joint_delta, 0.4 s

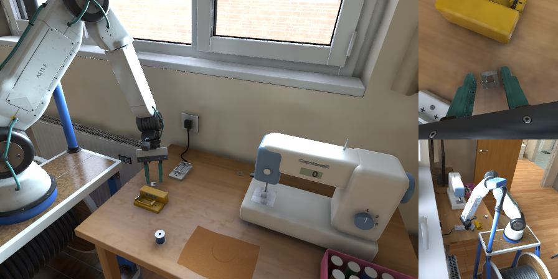R joints -68 34 130 -39 40 157, 463 287 21, 28 -39 -88, -81 -58 0, 36. Camera 916 -306 611, -32 81 -49, 92 39 4

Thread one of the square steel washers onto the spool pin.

R500514497491491511500
